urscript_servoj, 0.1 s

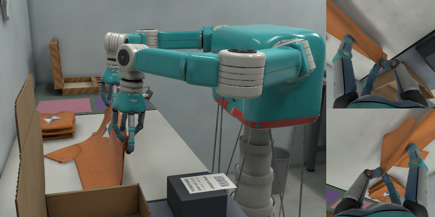R joints 86 32 -67 82 82 -91 62, 528 -75 139, 12 2 -99, 99 7 12, 0, tips 0 -3 124, 75 0 122, 0 10 123, -76 0 122. L joints 77 63 -66 101 -94 88 -122, 506 271 140, 12 1 -99, -99 -6 -12, 0, tips 0 6 123, 76 0 122, 0 -8 123, -76 0 122. Torso joints 385. Base. Camera 573 1163 484, -18 -94 -28, -98 18 0
servoj([1.5042, 0.5574, -1.1699, 1.4250, 1.4278, -1.5805, 1.0809]) # right
rq_move(255) # right
set_thumb([0.000, -0.003, 0.124]) # right
set_index([0.075, 0.000, 0.122]) # right
set_middle([0.000, 0.010, 0.123]) # right
set_ring([-0.076, 0.000, 0.122]) # right
servoj([1.3521, 1.0920, -1.1494, 1.7541, -1.6407, 1.5272, -2.1331]) # left
rq_move(255) # left
set_thumb([0.000, 0.006, 0.123]) # left
set_index([0.076, 0.000, 0.122]) # left
set_middle([0.000, -0.008, 0.123]) # left
set_ring([-0.076, 0.000, 0.122]) # left
set_torso([0.385])
set_base([0.000, 0.000, 0.0000])

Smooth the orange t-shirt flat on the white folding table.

servoj([1.5172, 0.5673, -1.1648, 1.4079, 1.4251, -1.5853, 1.0566]) # right
rq_move(254) # right
set_thumb([0.000, 0.025, 0.099]) # right
set_index([0.075, 0.000, 0.121]) # right
set_middle([0.000, -0.029, 0.088]) # right
servoj([1.3738, 1.0754, -1.1432, 1.7309, -1.6417, 1.5355, -2.1344]) # left
set_thumb([0.000, -0.022, 0.100]) # left
set_index([0.076, 0.000, 0.121]) # left
set_middle([0.000, 0.031, 0.087]) # left
set_ring([-0.075, 0.000, 0.122]) # left
set_base([0.000, 0.000, 0.0005])
